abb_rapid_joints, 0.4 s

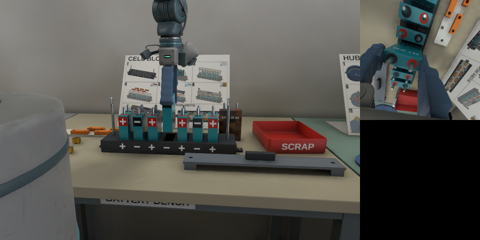R joints 38 42 101 0 37 66, 479 -343 941, 0 0 -100, 97 -23 0, 73. Torso joints 264. Base. Camera -311 -275 1079, 96 -11 -25, -12 -99 -1
MoveAbsJ [37.5,41.9,100.5,0.2,37.4,65.9], vmax, fine, tool0;
g_MoveTo 73.2;
Set_torso [263.7];
Set_base [0.0,0.0,0.0];

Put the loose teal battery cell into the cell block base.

MoveAbsJ [37.4,42.6,100.5,0.0,36.9,66.0], vmax, fine, tool0;
g_MoveTo 63.6;
Set_base [0.1,-0.1,0.0];
